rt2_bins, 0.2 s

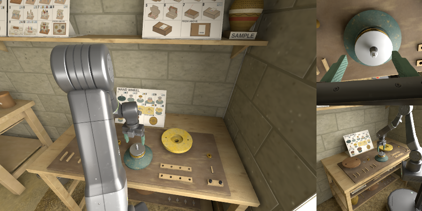R 428 -206 145, 0 0 -100, -68 -73 0, 86. Base. Camera -93 -47 730, 72 -44 -54, -52 -85 0

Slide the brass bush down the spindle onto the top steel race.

0 156 141 129 128 128 139 124 128 128 128
